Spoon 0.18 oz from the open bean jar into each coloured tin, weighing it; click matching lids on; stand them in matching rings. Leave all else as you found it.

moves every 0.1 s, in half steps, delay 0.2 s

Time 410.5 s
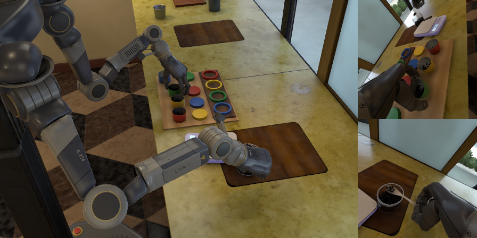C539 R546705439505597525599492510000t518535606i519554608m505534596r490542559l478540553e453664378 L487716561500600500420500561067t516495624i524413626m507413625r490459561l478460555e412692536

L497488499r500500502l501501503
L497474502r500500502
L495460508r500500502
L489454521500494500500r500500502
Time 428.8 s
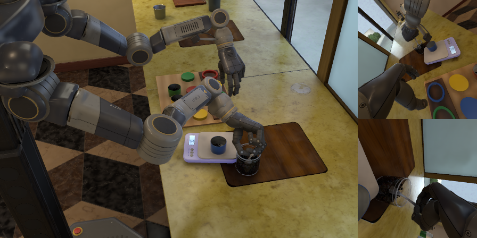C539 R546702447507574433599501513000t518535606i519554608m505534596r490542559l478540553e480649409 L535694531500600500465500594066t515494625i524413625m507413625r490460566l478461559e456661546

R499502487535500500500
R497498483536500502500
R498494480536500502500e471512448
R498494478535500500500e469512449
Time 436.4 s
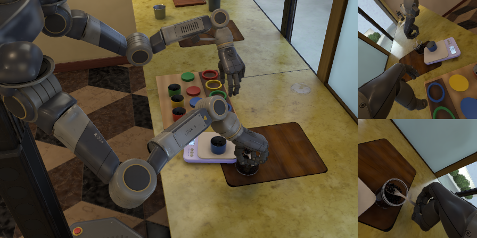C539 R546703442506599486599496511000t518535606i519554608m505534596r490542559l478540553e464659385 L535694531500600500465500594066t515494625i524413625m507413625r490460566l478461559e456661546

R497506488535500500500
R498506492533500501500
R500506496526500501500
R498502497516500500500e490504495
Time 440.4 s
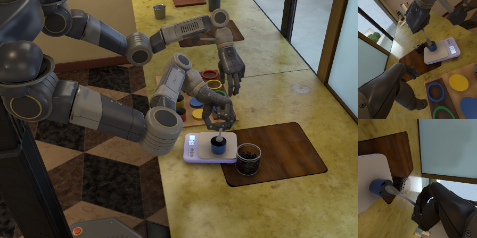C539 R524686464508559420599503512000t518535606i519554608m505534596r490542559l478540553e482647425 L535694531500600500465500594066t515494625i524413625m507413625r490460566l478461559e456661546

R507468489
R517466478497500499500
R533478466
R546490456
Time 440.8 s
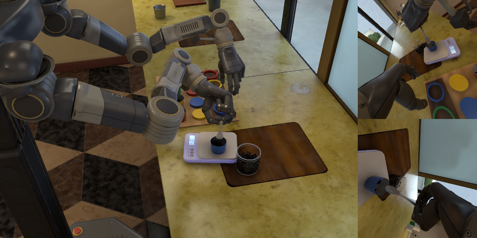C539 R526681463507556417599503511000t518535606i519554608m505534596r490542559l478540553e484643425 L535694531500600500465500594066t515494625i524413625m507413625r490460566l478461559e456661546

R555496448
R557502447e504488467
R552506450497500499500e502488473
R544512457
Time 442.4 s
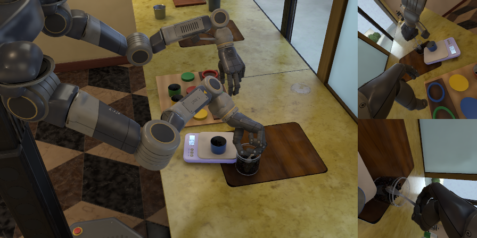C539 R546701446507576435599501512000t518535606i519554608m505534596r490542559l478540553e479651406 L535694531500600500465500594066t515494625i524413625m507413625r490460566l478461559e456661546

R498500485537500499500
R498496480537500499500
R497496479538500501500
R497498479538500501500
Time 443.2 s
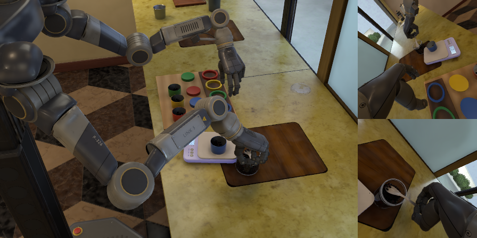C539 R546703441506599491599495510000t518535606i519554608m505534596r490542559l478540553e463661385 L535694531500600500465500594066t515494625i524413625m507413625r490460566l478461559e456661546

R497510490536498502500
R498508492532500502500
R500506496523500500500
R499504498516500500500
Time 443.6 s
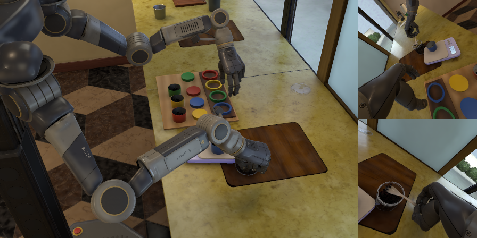C539 R546704440506599515599493509000t518535606i519554608m505534596r490542559l478540553e454666381 L535694531500600500465500594066t515494625i524413625m507413625r490460566l478461559e456661546

hold
R496500500503500501500
hold
hold
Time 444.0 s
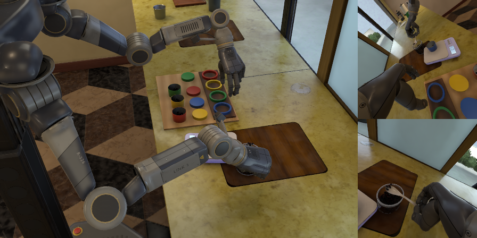C539 R546705440506597525599492508000t518535606i519554608m505534596r490542559l478540553e451668381 L535694531500600500465500594066t515494625i524413625m507413625r490460566l478461559e456660546

R498498501
hold
hold
R490498503
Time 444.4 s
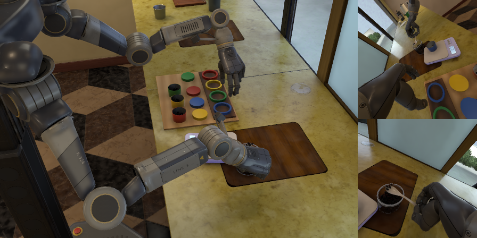C539 R546705440505597526599492508000t518535606i519554608m505534596r490542559l478540553e451668381 L535694531500600500465500594066t515494625i524413625m507413625r490460566l478461559e456660546

R484498508499500498500
R475496513497500499500
R466496518497500499500e492506498
R460498519497500499500
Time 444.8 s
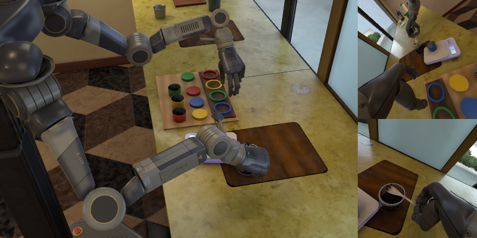C539 R544705441506597525599492508000t518535606i519554608m505534596r490542559l478540553e450669381 L535694531500600500465500594066t515494625i524413625m507413625r490460566l478461559e456660546

R460498519
R461496521497498499500
R460496522
R459496520497500499500
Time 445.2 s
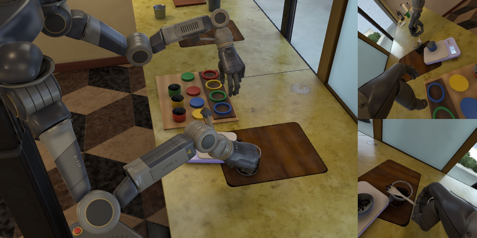C539 R536705445506597523599492508000t518535606i519554608m505534596r490542559l478540553e446672381 L535694531500600500465500594066t515494625i524413625m507413625r490460566l478461559e456661546

R459496520496500500500
R463496520491500501500e502502503
R473492517486500499500
R482488513477498500500
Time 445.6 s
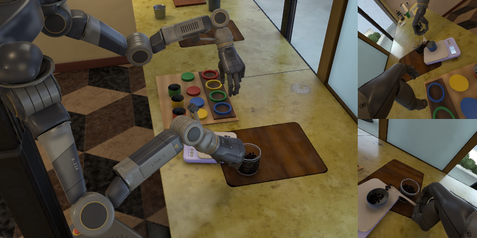C539 R527704449506598520599492509000t518535606i519554608m505534596r490542559l478540553e443675382 L535694531500600500465500594066t515494625i524413625m507413625r490460566l478461559e456661546

R490484511469498500500
R495480510467500499500
R497478511463500501500
R499478514461500500500
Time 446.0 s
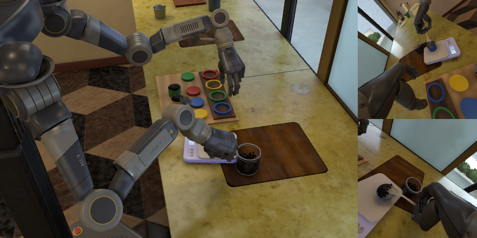C539 R524701451507600498599493511000t518535606i519554608m505534596r490542559l478540553e452671385 L535694531500600500465500594066t515494625i524413625m507413625r490460566l478461559e456661546

R499478517460500499500e572456543
R496474521457500498500e571452553
R497470525452500498500e569454568
R497472530451500499500e564454578
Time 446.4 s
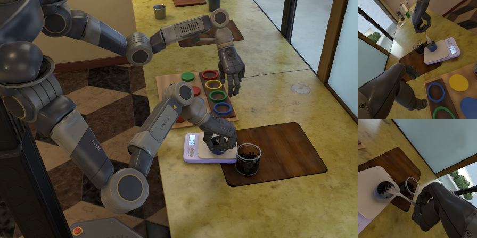C539 R524697453507596471599496513000t518535606i519554608m505534596r490542559l478540553e468662394 L535694531500600500465500594066t515494625i524413625m507413625r490460566l478461559e456661546

R498474532451500499500
R496476533452500498500
R496480535453500500500
R497486530460500499500
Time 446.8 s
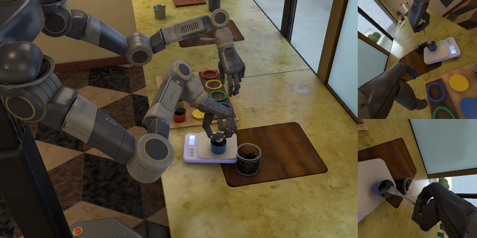C539 R524690459508578438599500513000t518535606i519554608m505534596r490542559l478540553e479652412 L535694531500600500465500594066t515494625i524413625m507413625r490460566l478461559e456661546

R497488523468500498500
R498482513481500500500
R499476503491500501500
R507470491
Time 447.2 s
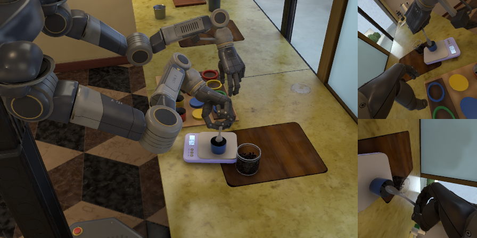C539 R524686464508558419599503512000t518535606i519554608m505534596r490542559l478540553e482648426 L535694531500600500465500594066t515494625i524413625m507413625r490460566l478461559e456661546

R515466479497500499500
R532476467e509478476
R546488456e508478467
R553496449498500501500e503490466
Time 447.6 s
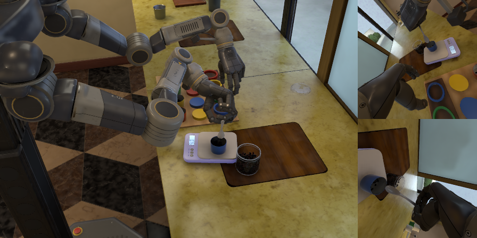C539 R527679462508555417599504512000t518535606i519554608m505534596r490542559l478540553e484644424 L535694531500600500465500594066t515494625i524413625m507413625r490460566l478461559e456661546

R555500448e501492467
R552506450
R546512456
R532526471499498498500
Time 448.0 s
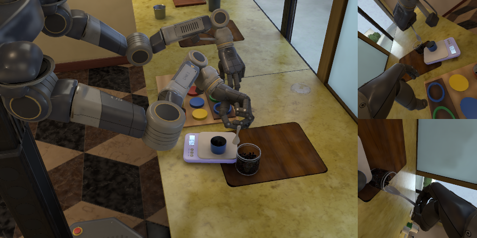C539 R539679451508554416599505512000t518535606i519555608m505534596r490542559l478540553e484642416 L535694531500600500465500594066t515494625i524413625m507413625r490460566l478461559e456661546

R517540485
R506548499
R500548504502500499500
R497544507509500499500
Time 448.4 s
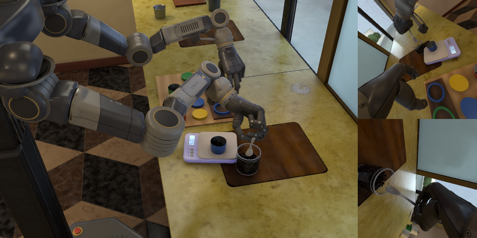C539 R546686446508554416599504512000t518535606i519555608m505534596r490542559l478540553e483645415 L535694531500600500465500594066t515494625i524413625m507413625r490460566l478461559e456661546

R497536502516500500500
R497530495526500501500
R498526492533500501500e489512462
R499522494537500499500
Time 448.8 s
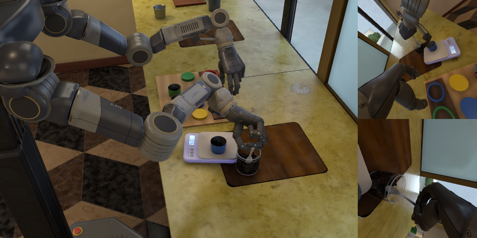C539 R546697447508563423599503513000t518535606i519555608m505534596r490542559l478540553e481650413 L535694531500600500465500594066t515494625i524413625m507413625r490460566l478461559e456661546

R497518495538500501500
R498512492538500501500
R498504489538500501500
R498500485538500501500
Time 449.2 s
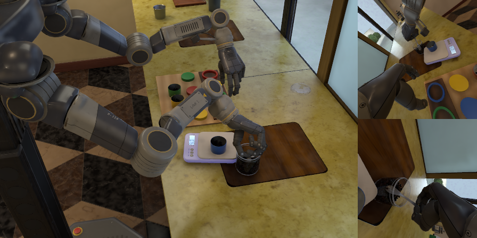C539 R546701446508580441599500513000t518535606i519555608m505534596r490542559l478540553e476654403 L535694531500600500465500594066t515494625i524413625m507413625r490460566l478461559e456661546

R499496482537500499500e470516450
R498498480538500501500e467516452
R498498480538500501500
R498500480538500501500
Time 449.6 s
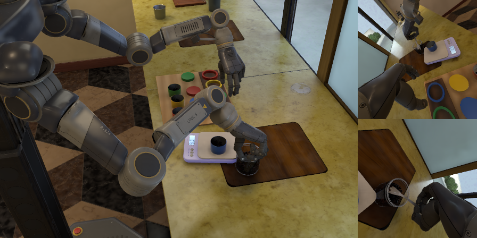C539 R546702444508594466599497513000t518535606i519555608m505534596r490542559l478540553e469658392 L535694531500600500465500594066t515494625i524413625m507413625r490460566l478461559e456661546

R498502480536500502500
R499504482536500502500
R498506485537500499500
R498508489537500499500e464520482
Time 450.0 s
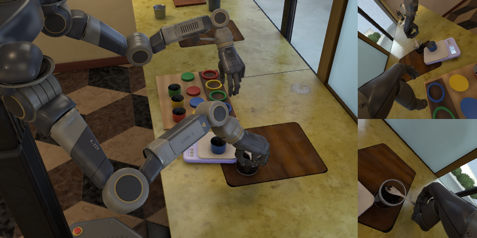C539 R546703441506600498599494511000t518535606i519555608m505534596r490542559l478540553e460664385 L535694531500600500465500594066t515494625i524413625m507413625r490460566l478461559e456661546

R498508492533500501500
R497508495524500502500
R497504499516500500500
R497500499
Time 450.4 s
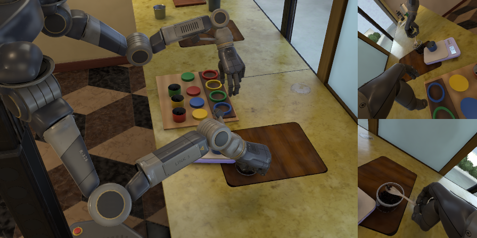C539 R546705439506598520599492509000t518535606i519555608m505534596r490542559l478540553e452668382 L535694531500600500465500594066t515494625i524413625m507413625r490460566l478461559e456661546

hold
hold
hold
hold
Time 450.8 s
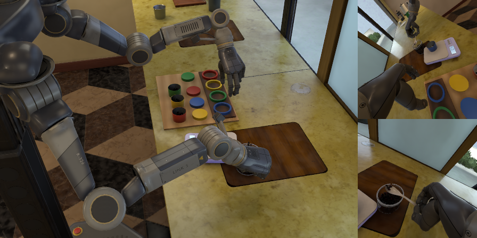C539 R546705439506597525599491509000t518535606i519555608m505534596r490542559l478540553e451669382 L535694531500600500465500594066t515494625i524413625m507413625r490460566l478461559e456661546

R498494501496500500500
R497488499488500500500
R497482499477500500500
R497476499467500499500
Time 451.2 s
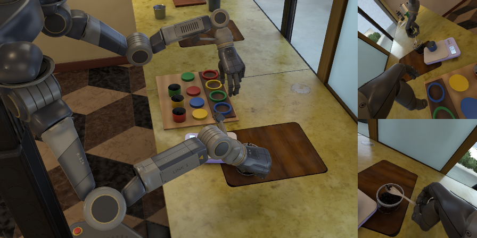C539 R546704439506598521599492509000t518535606i519555608m505534596r490542559l478540553e452668381 L535694531500600500465500594066t515494625i524413625m507413625r490460566l478461559e456661546

R498470504464500498500
R498470504462500499500
R497470507461500500500e551456516
R496470509460498499500e554454524
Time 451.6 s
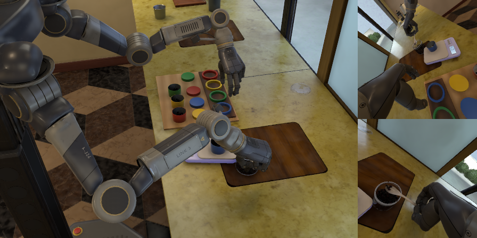C539 R546699439507600498599493511000t518535606i519555608m505534596r490542559l478540553e461662383 L535694531500600500465500594066t515494625i524413625m507413625r490460566l478461559e456661546

R497472514455498499500e554456535
R499472517453500500500e555456549
R497472523453502500500e554458559
R497476525451500499500e550460568
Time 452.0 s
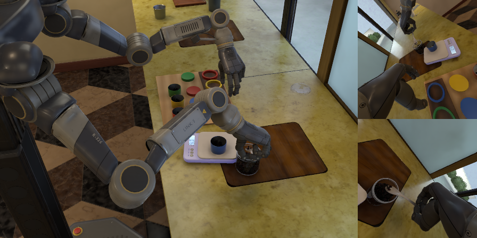C539 R546693440507594466599497513000t518535606i519555608m505534596r490542559l478540553e472652390 L535694531500600500465500594066t515494625i524413625m507413625r490460566l478461559e456661546

R496478528448500499500e544464576
R497480530450500498500e537468581
R497484530455500499500
R497488525462500499500
